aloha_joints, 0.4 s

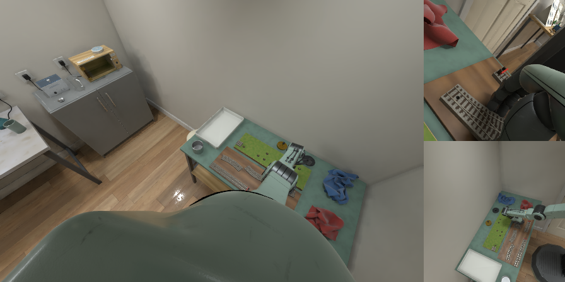R joints 16 44 22 -14 -101 158, 544 -202 27, 0 0 -100, -99 -13 0, 48, tips 19 21 149, 31 87 150, 8 89 150, -13 48 74. Torso joints 737. Base. Camera 93 33 946, 50 26 -82, 46 -89 0
[0.278, 0.767, 0.393, -0.249, -1.760, 2.758, 0.42, 0.019, 0.021, 0.149, 0.031, 0.087, 0.150, 0.008, 0.089, 0.150, -0.013, 0.048, 0.074, 0.737, 0.000, 0.000, 0.000]

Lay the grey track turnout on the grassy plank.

[0.278, 0.742, 0.460, -0.248, -1.797, 2.747, 0.29, 0.020, 0.029, 0.148, 0.030, 0.081, 0.149, 0.008, 0.086, 0.149, -0.013, 0.050, 0.069, 0.737, 0.000, 0.000, 0.000]
